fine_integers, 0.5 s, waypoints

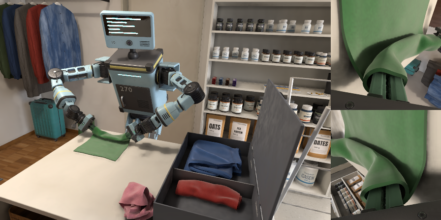R 396 -103 836, -10 80 -59, 11 -58 -81, 3. L 403 87 841, -9 -80 -59, -9 -58 81, 3. Base. Camera 1455 673 1467, -89 -28 -35, -31 95 4
39597,-10331,83563,-21955,-1782,485,286,40251,8733,84073,21962,-1443,-482,299,0,0,0

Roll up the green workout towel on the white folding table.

40197,-10427,83564,-22030,-815,967,51,40849,8937,84073,22023,-475,-963,61,-2,5,0
